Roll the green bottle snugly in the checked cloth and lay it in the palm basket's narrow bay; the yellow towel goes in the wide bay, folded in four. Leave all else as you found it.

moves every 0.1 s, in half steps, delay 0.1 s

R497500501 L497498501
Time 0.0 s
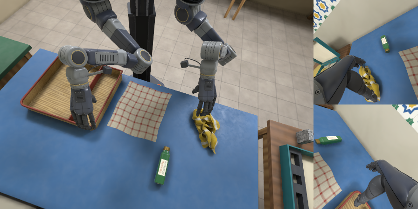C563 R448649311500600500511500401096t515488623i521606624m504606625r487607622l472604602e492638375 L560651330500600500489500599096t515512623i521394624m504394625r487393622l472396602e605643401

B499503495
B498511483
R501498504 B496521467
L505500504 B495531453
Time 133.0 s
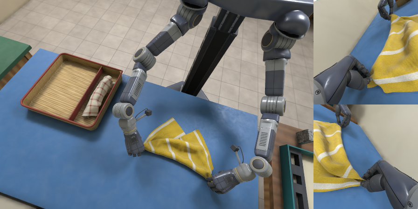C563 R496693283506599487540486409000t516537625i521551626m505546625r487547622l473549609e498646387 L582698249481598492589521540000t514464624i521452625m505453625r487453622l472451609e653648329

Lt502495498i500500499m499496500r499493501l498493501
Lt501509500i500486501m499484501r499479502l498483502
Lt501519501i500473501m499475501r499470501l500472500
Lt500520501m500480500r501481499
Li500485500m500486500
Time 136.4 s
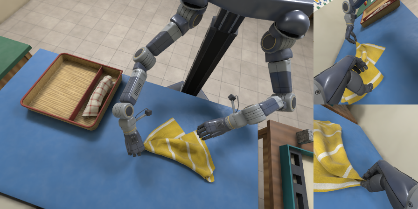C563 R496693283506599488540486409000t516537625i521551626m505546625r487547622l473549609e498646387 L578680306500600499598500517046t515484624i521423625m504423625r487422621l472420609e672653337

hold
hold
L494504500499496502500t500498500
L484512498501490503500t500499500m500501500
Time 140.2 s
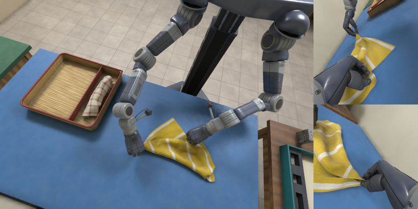C563 R496693283506599487540486409000t516537625i521551626m505546625r487547622l473549609e498646387 L564700302496600498593505537003t514467625i521446626m504452626r487451622l472450609e663661341

Li500506498
L501508503t501490497m500503498
Lt502484495i499505498m501504498
Lt502480493i498507497m501505497
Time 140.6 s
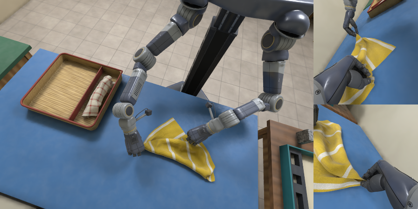C563 R496693283506599487540486409000t516537625i521551626m505546625r487547622l473549609e498646387 L564700302495600498593505537000t514467625i522451625m504453626r487453622l472451609e662661340

Lt502481494
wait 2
L501496503i500508497
L501490503
L499474502
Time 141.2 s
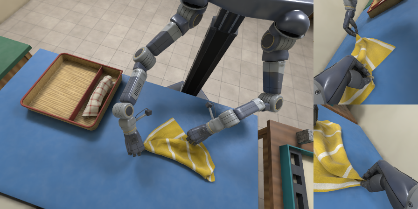C563 R496693283506599487540486409000t516537625i521551626m505546625r487547622l473549609e498646387 L564700302496600498593505537000t514464625i520450625m504452626r487453622l472451609e662661340

L499458502
L499452504
L499456504
L499466502
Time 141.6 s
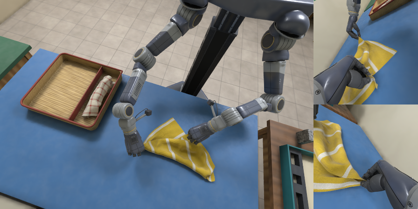C563 R496693283506599488540486409000t516537625i521551626m505546625r487547622l473549609e498646387 L564692303495600498593505537000t514464625i521450625m504452626r487453622l472451609e662659338

L499478502
L501490503
hold
L502498501
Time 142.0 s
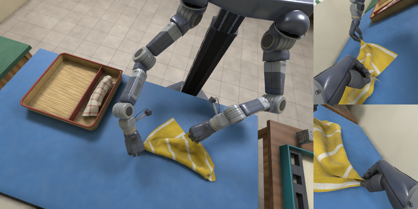C563 R496693283506599488540486409000t516537625i521551626m505546625r487547622l473549609e498646387 L563687303495600499593505537000t514464625i521450625m504452626r487453622l472451609e662657337

hold
R501496503 L502498501
R504484508501500503500 L508490503500502500500
R505468515501498503500 L513476505501506498500
R508444524504496501500 L521460508501508496500e511476483
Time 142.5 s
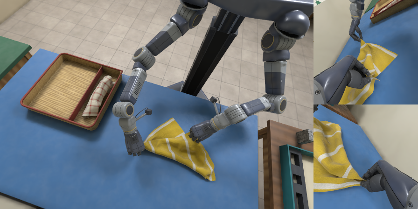C563 R496691284505599488540487409000t516537625i521551626m505546625r487547622l473549609e497646388 L564686303496600499593505536000t514464625i521450625m504452626r487453622l472451609e662657336

R511424534508494503500 L526446511501512496500e514468480
R515416542507494505500 L531438514499514496500
R521418548507494505500 L537434516499516496500
R526424556506496502500 L537434520501518496500
